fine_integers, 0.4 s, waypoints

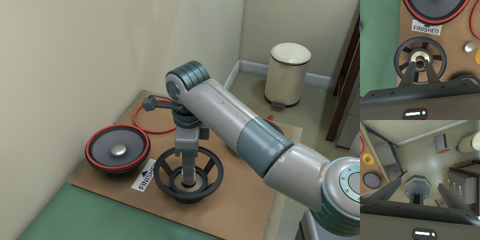R 521 31 351, 0 0 -100, 0 -100 0, 128. L 369 689 80, 0 0 -100, 68 -74 0, 33. Base. Camera -43 1068 729, 57 -49 -65, -67 -74 -2
52120,3080,35100,31402,-1,-36,12800,36874,68920,7989,-29253,-11429,77,3289,0,0,0

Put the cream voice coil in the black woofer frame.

52119,3070,35099,31392,-2,-32,12800,36908,68931,6642,-29259,-11436,50,3000,-10,6,-2
